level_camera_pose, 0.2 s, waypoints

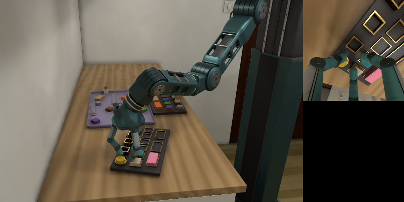R -63 467 730, 0 100 -1, 100 0 0, 32, tips 0 -25 153, 22 13 152, -20 11 150. Base. Camera 510, 1 37 93, 100 -2 0
R484617432500600499600500500032t500500500i500500500m500500500 B500500500

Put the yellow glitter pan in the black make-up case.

R484617433500600500600500500037i499500500m494503504
